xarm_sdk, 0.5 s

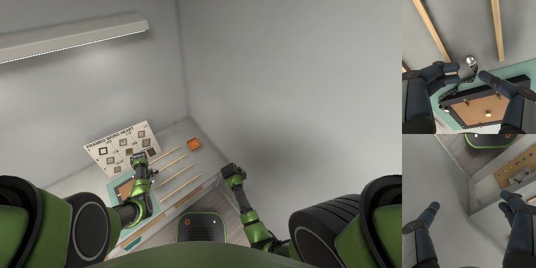R 368 -218 110, 9 2 -100, -6 100 2, 111, tips 0 -65 146, 12 64 147, -12 63 146. L 390 362 29, 1 0 -100, -98 -19 -1, 30, tips 0 24 130, 12 -23 131, -12 -23 131. Base. Head 0 55. Camera 105 1 1018, 57 0 -82, 0 -100 0
right.set_servo_cartesian([368.3, -218.1, 110.1, 179.1, 5.1, -176.8])
right.set_gripper_position(750)
right.move_thumb(0.0, -64.8, 145.7)
right.move_index(11.5, 63.8, 146.9)
right.move_middle(-11.5, 63.3, 146.3)
left.set_servo_cartesian([390.1, 362.2, 28.5, -179.6, -0.2, -79.3])
left.set_gripper_position(202)
left.move_thumb(0.0, 24.3, 129.6)
left.move_index(11.5, -23.1, 130.6)
left.move_middle(-11.5, -22.7, 130.6)
base.move(0.0, 0.0, 0.0)
head.move(-0.1, 55.0)

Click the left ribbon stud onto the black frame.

right.set_servo_cartesian([368.1, -218.1, 110.1, 179.0, 5.1, -176.8])
right.move_index(11.5, 64.2, 146.7)
right.move_middle(-11.5, 63.4, 146.2)
left.set_servo_cartesian([388.8, 351.7, 21.4, -180.2, 0.2, -71.8])
left.set_gripper_position(203)
left.move_thumb(0.0, 24.7, 129.4)
left.move_index(11.5, -23.2, 130.5)
left.move_middle(-11.5, -22.8, 130.5)
base.move(-0.1, 0.2, 0.0)
